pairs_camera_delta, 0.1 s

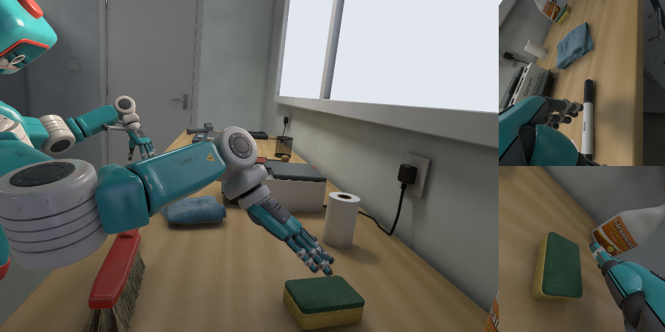R 43 131 428, -5 97 24, 93 13 -34, 17, tips 37 68 49, 17 95 64, 3 95 73, -11 96 64, -26 81 56. L -324 -16 914, -9 97 22, -82 -20 53, 63, tips 10 8 81, 14 -68 82, 3 -70 83, -9 -70 81, -18 -67 68. Camera 287, 9 -97 -22

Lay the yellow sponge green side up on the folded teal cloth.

R: position x=+13 y=-5 z=-2 rotation rx=-0.2 ry=+8.8 rz=+1.5 grip=-1 thumb thumb_x=+0 thumb_y=+0 thumb_z=+0 index index_x=+0 index_y=+1 index_z=-2 middle middle_x=+0 middle_y=+0 middle_z=+0 ring ring_x=+0 ring_y=+0 ring_z=+0 little little_x=+0 little_y=-1 little_z=+0 | L: position x=+0 y=+0 z=+0 thumb thumb_x=+0 thumb_y=-1 thumb_z=+0 index index_x=+0 index_y=-1 index_z=+0 middle middle_x=+0 middle_y=+0 middle_z=+0 ring ring_x=+0 ring_y=+0 ring_z=+0 little little_x=+0 little_y=+0 little_z=+0
